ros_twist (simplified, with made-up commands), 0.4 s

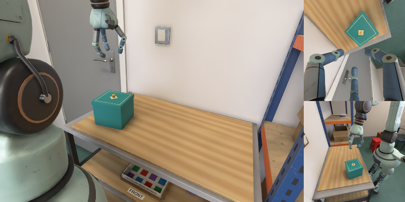R 389 69 326, 28 3 -96, -29 96 -5, 59, tips 0 -38 146, 33 19 146, -32 19 147. Base. Camera -174 -293 417, 86 28 -43, 32 -95 3

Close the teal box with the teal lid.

finished: true
